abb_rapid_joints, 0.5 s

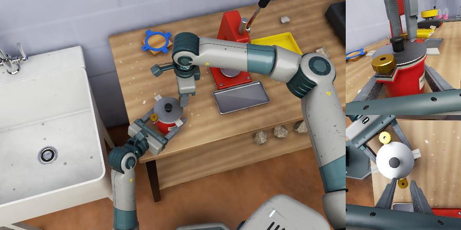R joints 92 5 -84 85 -89 97 -12, 592 80 127, 0 0 -100, 100 4 0, 37. L joints 3 9 2 129 -127 67 -31, 577 116 43, 69 -67 -25, -70 -72 0, 89. Torso joints 698. Base. Camera 76 168 1055, 44 -5 -90, -9 -100 1
T_ROB_R: MoveAbsJ [91.6,5.0,-83.7,85.2,-89.0,96.6,-12.1], vmax, fine, tool0;
T_ROB_R: g_MoveTo 36.7;
T_ROB_L: MoveAbsJ [2.6,8.6,2.4,129.2,-126.7,66.9,-31.1], vmax, fine, tool0;
T_ROB_L: g_MoveTo 88.8;
Set_torso [697.6];
Set_base [0.0,0.0,0.0];

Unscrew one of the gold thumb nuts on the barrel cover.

T_ROB_R: MoveAbsJ [91.6,5.1,-83.5,85.2,-89.0,96.6,59.3], vmax, fine, tool0;
T_ROB_L: MoveAbsJ [2.8,8.7,2.4,129.4,-127.0,67.4,-30.6], vmax, fine, tool0;
T_ROB_L: g_MoveTo 78.8;
Set_torso [696.4];
Set_base [0.0,0.1,0.0];
